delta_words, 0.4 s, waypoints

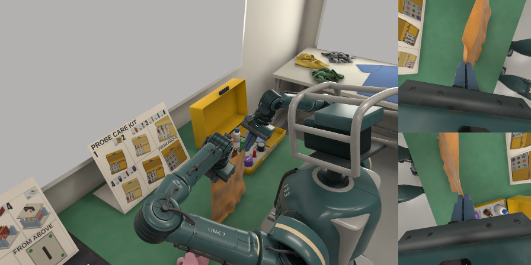R 182 724 976, -36 93 -8, -77 -25 58, 2. L 52 721 802, -3 92 39, 80 25 -55, 2. Base. Camera 1753, 0 56 83, 100 0 0

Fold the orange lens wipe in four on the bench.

R left 35 down 15 away 25 tipaway 0 close 2 L left 35 down 15 away 25 tipaway 0 close 1 B500500500
